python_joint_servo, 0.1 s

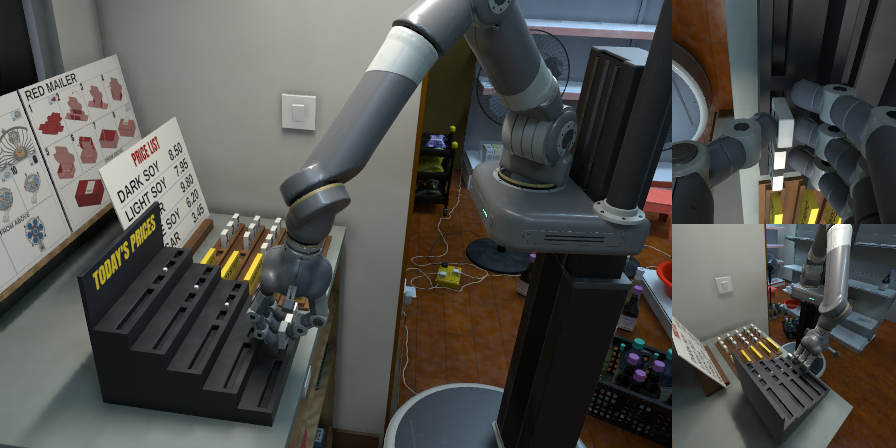R joints -40 40 -2 100 -30 46 49, 549 314 937, 18 -14 -97, 97 -12 20, 9, tips 0 -17 175, 30 14 177, 0 15 178, -30 15 178. Torso joints 822. Base. Camera 478 1088 1541, -1 -89 -46, -100 -1 4
arm.servo_j([-0.706, 0.695, -0.038, 1.739, -0.531, 0.795, 0.855])
arm.gripper.move(0.009)
arm.move_thumb(0.000, -0.017, 0.175)
arm.move_index(0.030, 0.014, 0.177)
arm.move_middle(0.000, 0.015, 0.178)
arm.move_ring(-0.030, 0.015, 0.178)
torso.move(0.822)
base.move(0.000, 0.000, 0.000)

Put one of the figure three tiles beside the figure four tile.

arm.servo_j([-0.703, 0.696, -0.037, 1.742, -0.528, 0.785, 0.855])
arm.gripper.move(0.000)
arm.move_thumb(0.000, -0.016, 0.175)
arm.move_middle(0.000, 0.013, 0.177)
arm.move_ring(-0.030, 0.016, 0.178)
